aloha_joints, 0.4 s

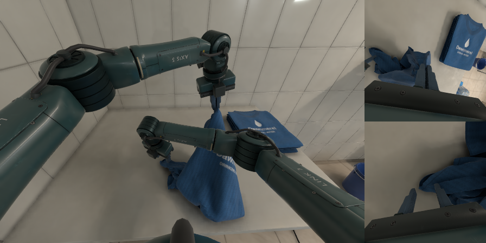R joints 73 -6 -85 70 -122 93 104, 487 84 858, 22 -10 -97, -49 -87 -2, 46. L joints 107 -6 -92 56 -81 80 -108, 544 -123 1083, 23 -20 -95, 12 -96 23, 4. Torso joints 377. Base. Head 0 36. Camera 117 0 1320, 81 0 -59, 0 -100 0
[1.869, -0.111, -1.603, 0.974, -1.407, 1.392, -1.889, 0.03, 1.275, -0.099, -1.484, 1.221, -2.134, 1.618, 1.815, 0.42, 0.377, 0.000, 0.000, 0.000, 0.001, 0.629]

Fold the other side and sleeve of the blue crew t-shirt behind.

[1.869, -0.111, -1.602, 0.974, -1.407, 1.391, -1.888, 0.01, 1.269, -0.118, -1.486, 1.170, -2.133, 1.602, 1.798, 0.42, 0.377, 0.000, 0.000, 0.000, 0.003, 0.629]
